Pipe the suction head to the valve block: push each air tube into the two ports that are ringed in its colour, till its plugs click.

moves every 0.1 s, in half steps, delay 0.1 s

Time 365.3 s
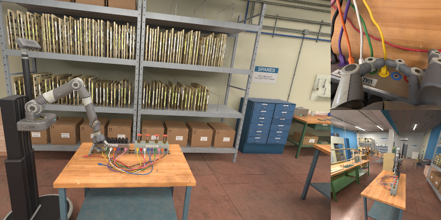C513 R367712663524597501404524486000t500486659i530614665m500508661r470617663e315553654

R500498498t500506497i500499500m500492496r500499501
Rt500506496i500498501m500491495
Rt500507496i500498501r500498501
Ri500497502m500490494r500499501
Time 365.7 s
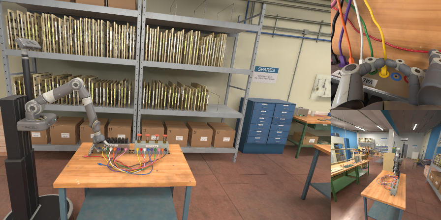C513 R367712662524597501404524487000t500486659i530614665m500508661r470618663e315553654

Ri500496503r500499501
R498500502t500504496i500501500m500494495r500502499
R498500504t500498498i500509494m500503498r500505496
R498500506t500493499i500513490m500510499
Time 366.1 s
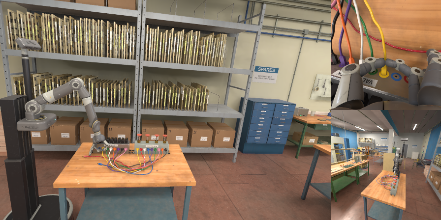C513 R367712662524597501404524487000t500486659i530612667m500508661r470617663e315553654

R498496506t500493499m500511500
R496480494t500494500m500508501r500505496
R492462482t500497500r500505496
R493454472500496500500
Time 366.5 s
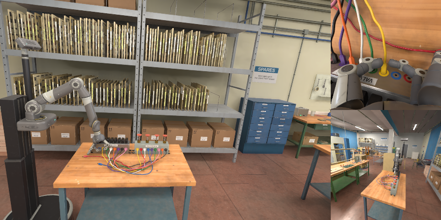C513 R367710663524597501404524487014t500480658i530624658m500518660r470622660e314551653

R495456466500490502500
R501472464500482506500
R509488466502476508500
R513498466502470508500
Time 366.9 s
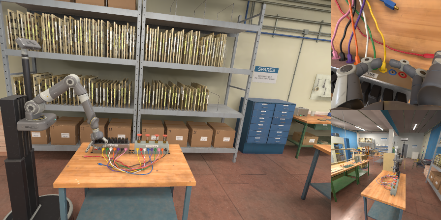C513 R365702656523597502405523479016t500479658i530624657m500519660r470623658e312545637

R513498464500466508500
R513496464500466508500
R513496464500466508500
R513496464498466508500
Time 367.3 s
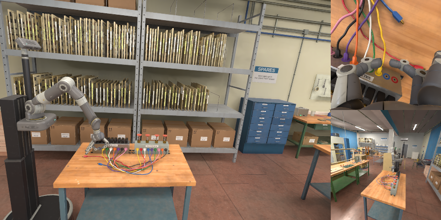C513 R368701648516599506412517456016t500479658i530624657m500519660r470623658e313550611

R513496466498466508500
R513496468498468508500
R511498466498468508500
R513498464496466508500
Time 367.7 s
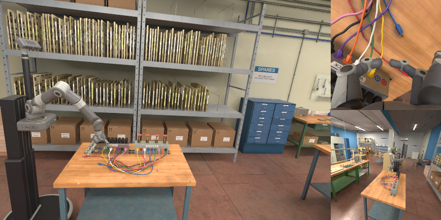C513 R371700641508599508425511435016t500479658i530624657m500519660r470623658e312558596

R513496464496466506500
R513496466496466506500
R513496466494466506500
R513496466492468506500
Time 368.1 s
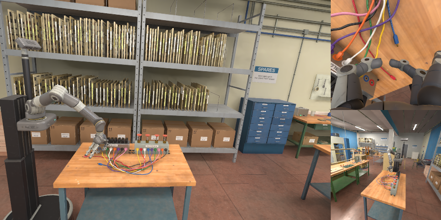C513 R373699633501600506445505417016t500479658i530624657m500519660r470623658e311564588

R511498466492468506500
R511498468494466506500
R511496468494468504500
R509498474494476502500
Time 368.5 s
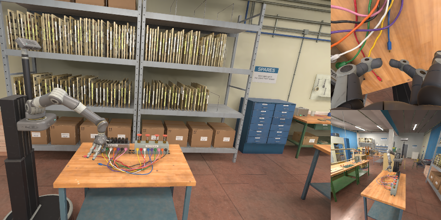C513 R376698625495600500468498405016t500479658i530624657m500519660r470623658e312568586

R506498482496484502500
R504498492498492502500
R502498498498498500500
R500500500
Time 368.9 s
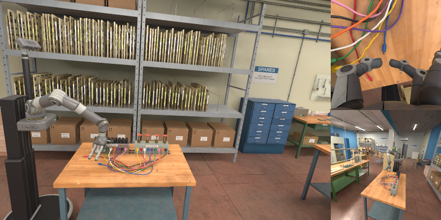C513 R377698621494600496481495402016t500479658i530624657m500519660r470623658e312570585

hold
R500502500
R506520498500498500500
R514544496502496500500
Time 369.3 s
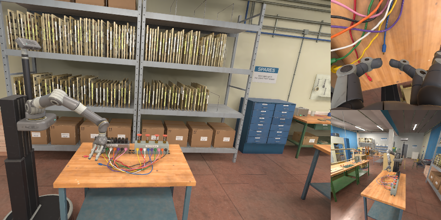C513 R377698621494600495481494402016t500479658i530624657m500519660r470623658e312570585

R522570495502494500500
R526584495502494500500
R518580496
R508566498500498498500
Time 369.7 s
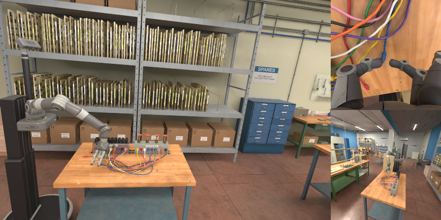C513 R382712620493600497485496401016t500479658i530624657m500519660r470623658e317582586

R502548500e508538500
R500532500
R500516500
hold
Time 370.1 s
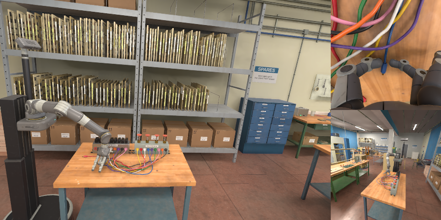C513 R383723620494600497486496401016t500479658i530624657m500519660r470623658e320591586

R500500500
Rt500504500m500497500
Rt500506500m500495500
R500502500m500495500
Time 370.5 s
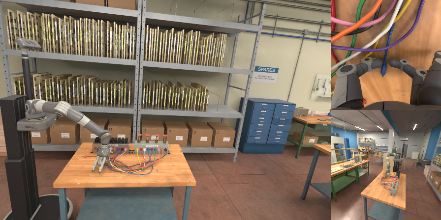C513 R383724620494600497486496401015t500480658i530624657m500518660r470623658e320592587

Rt500504500m500495500
Rt500503500m500495500
Rt500503500m500495500
Rt500504500m500495500
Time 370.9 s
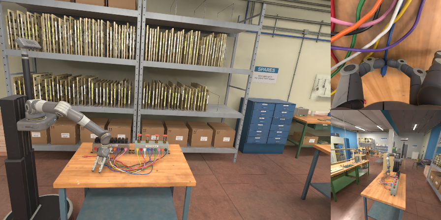C513 R383724620494600497486496401003t500485658i530624657m500512660r470623658e320592587

Rt500504500m500495500
Rt500504500m500494500
Rt500500499m500498499
Rt500506496i500497502m500490494r500499500
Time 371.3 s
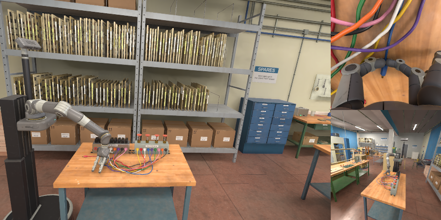C513 R383724620494600497486496401000t500487659i530624657m500509662r470623658e320592587

Rt500512492i500494505m500481487r500496503
Rt500517489i500493506m500475482r500493506
Ri500492506r500494505
Ri500492506r500495504
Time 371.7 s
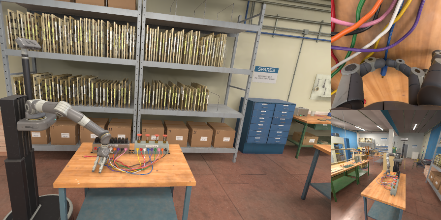C513 R383724620494600497486496401000t500487659i530619661m500509661r470616665e320592587

Ri500492506r500495503
R500498500i500492505r500496503
R500480500i500492505r500497502
R500462500i500492505r500495503
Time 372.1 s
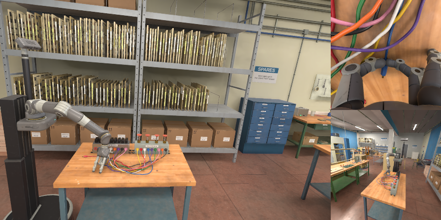C513 R383724620494600496486496401000t500487659i530611668m500509662r470610669e320592587

R500454500i500492505r500498501
R498458502i500492504r500498501
R500474500i500495502r500497502
Ri500497501r500496502
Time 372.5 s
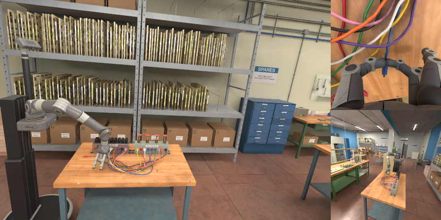C513 R383715620495600497486496401000t500487659i530600674m500509662r470606671e318585586

R500500500i500496501
hold
Ri500498501r500497501
R494498506500506500500r500496502
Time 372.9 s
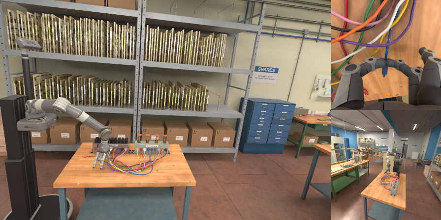C513 R383714620494600497486496401000t500487659i530595676m500509662r470602673e318585586

R490496510502516498500r500496502
R484494516504524498500r500496502
R479494519506530498500
R477494521506534496500
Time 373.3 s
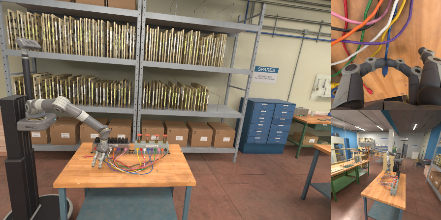C513 R381714622495600499475497403000t500487659i530595676m500509662r470598675e317582586

R477492521504534496500r500498500
R477492521504534496500
R477494521504534496500r500499500
R477494521504534496500
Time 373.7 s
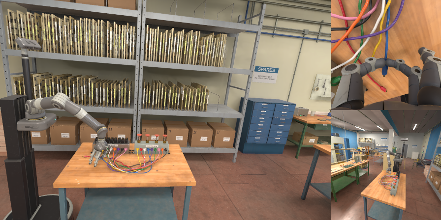C513 R376712627498600503451502413000t500487659i530595676m500509662r470594676e316576586

R477492521504532496500
R477492523504532494500
R475494523504534494500
R475494521504534496500
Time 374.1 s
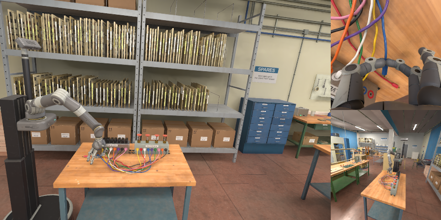C513 R371711632503600506431507428000t500487659i530595676m500509662r470595676e314568590

R477494521502534496500
R477492521502534494500
R477492525500532494500
R475496527500532494500
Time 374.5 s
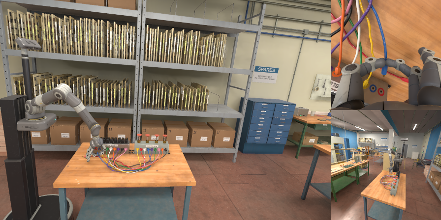C513 R366710636509599507414512450000t500487659i530595676m500509662r470595676e314560598

R475498533500534494500
R479504547500530496500e507474600
R482510564500526496500e509488602
R486512560500518498500e510496590
